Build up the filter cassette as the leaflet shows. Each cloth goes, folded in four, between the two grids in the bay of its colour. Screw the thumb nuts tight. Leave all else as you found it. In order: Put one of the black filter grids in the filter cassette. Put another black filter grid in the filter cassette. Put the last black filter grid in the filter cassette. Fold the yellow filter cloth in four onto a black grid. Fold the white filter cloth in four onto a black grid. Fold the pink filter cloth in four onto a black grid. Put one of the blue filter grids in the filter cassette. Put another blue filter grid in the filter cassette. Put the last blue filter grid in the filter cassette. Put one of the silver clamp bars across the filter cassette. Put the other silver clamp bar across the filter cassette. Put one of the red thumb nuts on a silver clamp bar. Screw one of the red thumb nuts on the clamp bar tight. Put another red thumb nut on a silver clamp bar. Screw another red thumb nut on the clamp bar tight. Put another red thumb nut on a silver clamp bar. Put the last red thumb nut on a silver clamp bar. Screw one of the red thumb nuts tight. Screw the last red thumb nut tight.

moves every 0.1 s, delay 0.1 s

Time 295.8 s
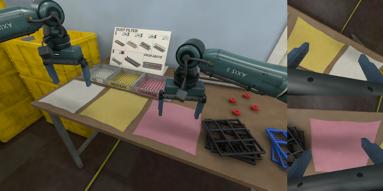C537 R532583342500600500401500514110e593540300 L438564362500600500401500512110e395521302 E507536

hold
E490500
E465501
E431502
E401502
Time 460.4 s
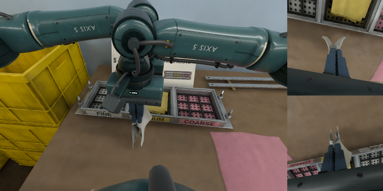C543 R498572312500600500401500515003e572529309 L500574335500600501599500484002e427525320 E506543

hold
hold
hold
hold
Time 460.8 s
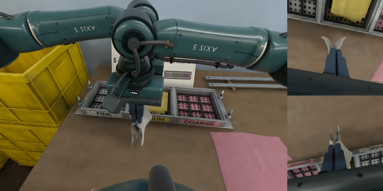C543 R498572311500600500401500515003e572529309 L500574335500600501599500484002e427525320 E506543

hold
hold
hold
hold
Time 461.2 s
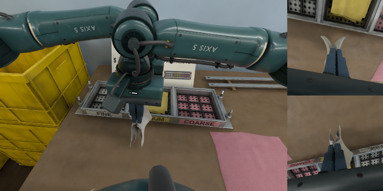C543 R498573311500600500401500515003e572529309 L501574335500600501599500484002e427525320 E506543

hold
hold
hold
hold
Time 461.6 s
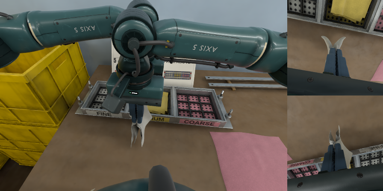C543 R498573311500600500401500515003e572529309 L501574335500600501599500484002e427525320 E506543

hold
R500500501 L500500501
R500500504500500499500 L500500504500500499500
R501500508501500498500 L500500508499500498500
R501500511501499497500 L501500511499499497500
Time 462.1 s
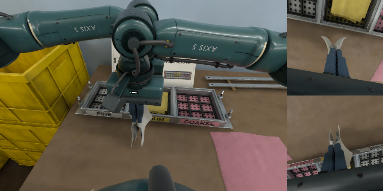C543 R498572313501600500401501515003e572529309 L501574336501600501599499484002e427525320 E506543

R502500515502499496500 L502500515500499496500
R502500519502500495500 L502500518500500496500
R502500521503500494500e491489499 L501500520499500495500
R502501521503500494500e491484498 L502500520499499495500
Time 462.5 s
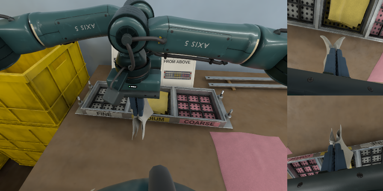C543 R499572318506600502401506515003e570528309 L501574342505600500599495485002e427526320 E506543

R502500520503500495500e491485498 L501499520500499495500
R502500521503500495500e491491499 L502499520500500495500
R501501521503499494500e488497500 L502500520500500495500
R501501521503499494500 L502500520499499495500
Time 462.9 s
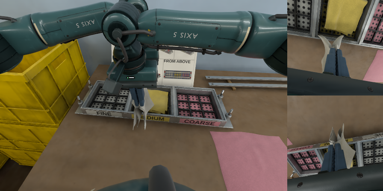C543 R500572328515599507402514515003e564521309 L502573351513599499598487486002e427528321 E506543

R502500520502500495500 L502500520499499495500
R502500521502500495500 L502500520500500495500
R502502522502500495500 L502500521500500495500
R501503522502501496500 L502501522500500495500
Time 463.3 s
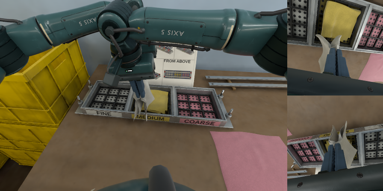C543 R501572337523597509403521515003e559521309 L502573360520598498597480486002e429530321 E506543

R501503523501501496500 L502503523499500496500
R502503523501500496500 L502503523499500496500
R501504521501500496500 L502504522500500496500
R501505519502500496500 L501504521500500496500
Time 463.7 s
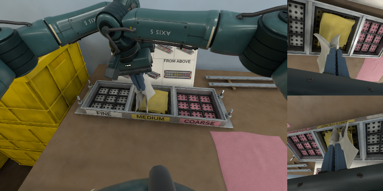C543 R502573347528595510405526516003e553522309 L503574369526596496596474487002e434532322 E506543

R499506517502500496500 L501505518500500496500
R498506515502501496500 L499506515500499496500
R495509512502501497500 L496509513500499497500
R491512509 L492511511
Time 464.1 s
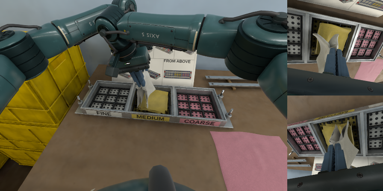C543 R501576353534593512407531518003e546524309 L503576376531595496594469487002e437534323 E506543

R487514508502499500500 L489513509
R485513506 L486514508
R484510504502499503500 L484511506501500502500
R484507502503499506500 L484508504501500505500
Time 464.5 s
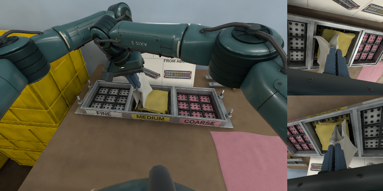C543 R496581357534593514407531518003e540527308 L498582380531595496594468487002e435537323 E506543

R485505501503499507500 L485506502501500507500
R485504501502499507500 L485504502501500508500
R484504501501498508500 L484504502501500508500
R485503501501498508500 L485503502501500508500
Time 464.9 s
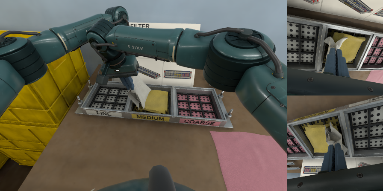C543 R490583358524595518404521518003e540529308 L491584381522598497597478487002e435536322 E506543

R486503501502498508500e502507503 L486503503501500508500
R486503501502498508500 L486503503502500508500
R486503501501498507500 L486504502502500508500
R486503501501498507500 L486503502501500508500
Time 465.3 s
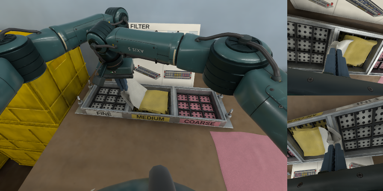C543 R484585358513597521402510515003e541531308 L485586382510599499599490486002e434534322 E506543

R486503501501498508500 L487503502501500508500
R488502501502499508500 L488502502501500507500
R490501501501499506500 L490502502501500506500
R492501500501499505500 L492501502501500505500
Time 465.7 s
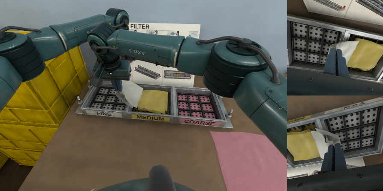C543 R478586359503597524401499513003e542533309 L480587382500600500599500486002e435534322 E506543

R494501500 L495501501501500504500
R496501500500499502500 L497500501
R498500499500499501500
hold
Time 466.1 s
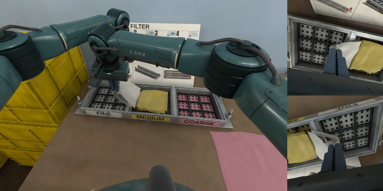C543 R476586359499597524401495512003e542533309 L478587383495600501599505486002e435533322 E506543

hold
hold
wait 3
R499500499500500501500 L499500501500500501500
R498500500 L498500501
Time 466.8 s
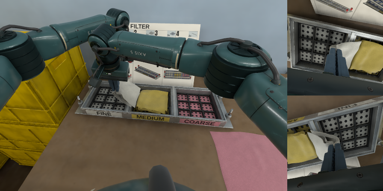C543 R476586359498597525401495512003e543533309 L478587383495600501599505486002e435533322 E506543

R496500500500499502500 L497500501501500502500
R494501500500499503500 L495501501501500503500
R493501500500499503500 L494501501501500504500
R493501501500499503500 L493501501501500503500
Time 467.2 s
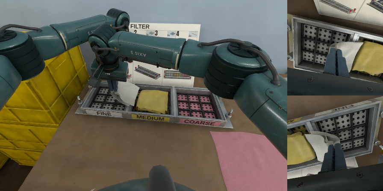C543 R474587360494597525401491511003e542534309 L476587383491600502599509487002e435533322 E506543

R493501500500499504500 L493501501501500503500
R493501500500499504500 L493502501500500503500
R494501501500499503500 L494502501500500504500
R493502501501499503500 L494502501501500504500
